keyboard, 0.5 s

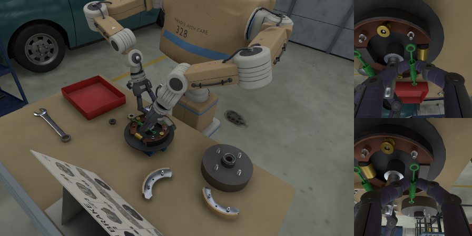R -60 625 749, 33 90 -27, 62 0 78, 6, tips 0 -11 145, 0 11 146. L -64 624 654, -33 91 26, -62 0 -78, 5, tips 0 10 145, 0 -11 146. Base. Camera 744, 5 65 76, 100 -8 0

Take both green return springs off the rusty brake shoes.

R> a95 r9 w25 i2 e12 j1 x6 thumb 0 11 -7 index 0 -15 -12 L> d107 r5 s18 e13 x5
